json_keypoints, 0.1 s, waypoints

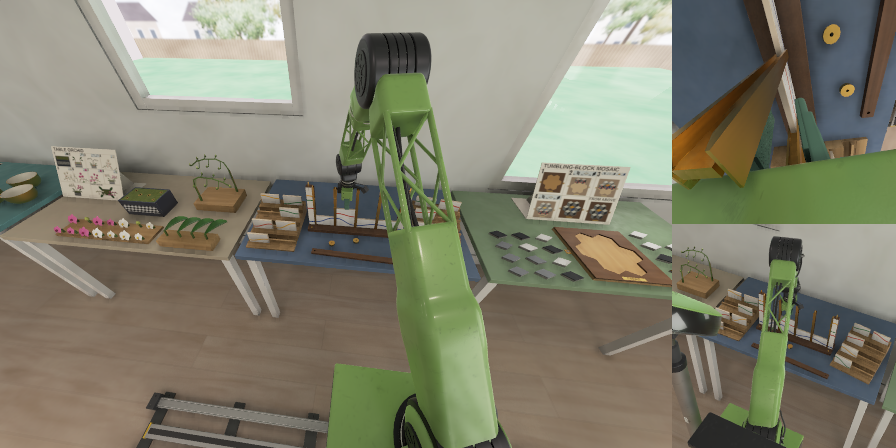R 860 245 892, 8 0 -100, -100 0 -8, 28. Base. Camera 22 204 1588, 71 8 -70, 11 -99 0
{"arm": {"points": [850.4, 245.0, 1011.4, 884.6, 244.6, 893.8, 836.3, 244.6, 889.8]}, "base": [0.0, 0.0, 0.000]}

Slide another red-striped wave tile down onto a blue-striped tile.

{"arm": {"points": [861.4, 236.3, 1101.4, 895.6, 235.8, 983.9, 847.3, 235.8, 979.8]}, "base": [0.0, -0.6, 0.000]}
